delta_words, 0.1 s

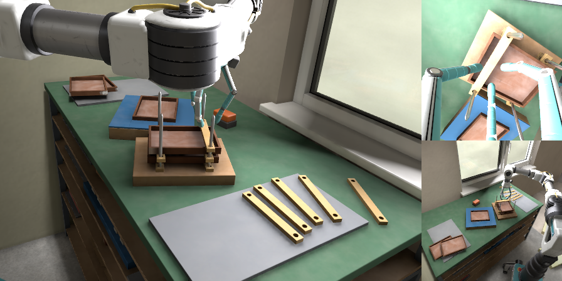R 16 356 848, 0 100 1, -99 0 -15, 39, tips 0 -26 200, 22 13 200, -23 13 199. Base. Camera 1290, 4 44 90, 100 -8 0

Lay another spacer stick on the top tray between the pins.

R right 4 up 60 near 7 tipnear 1 ccw 1 close 1t500501500i500500500m500500500 B500500500
